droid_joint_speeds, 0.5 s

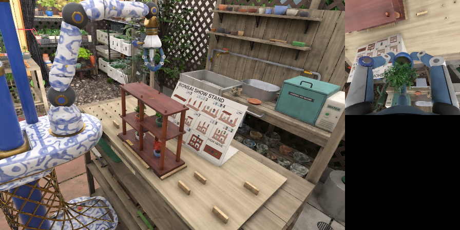R joints 17 10 8 79 -7 87 -57, 482 -99 374, 4 -10 -99, 67 74 -5, 40, tips 0 -28 146, 24 13 145, -25 14 145. Torso joints 580. Base. Camera -131 -947 640, 60 66 -46, 76 -64 8

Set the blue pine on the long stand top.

[0.39, -0.25, -0.33, 0.32, 0.07, -0.11, -0.31, 0.83, 0.000, 0.000, 0.000, 0.000, 0.000, 0.000, 0.000, 0.000, 0.000, 0.000, 0.000, 0.000, 0.000]
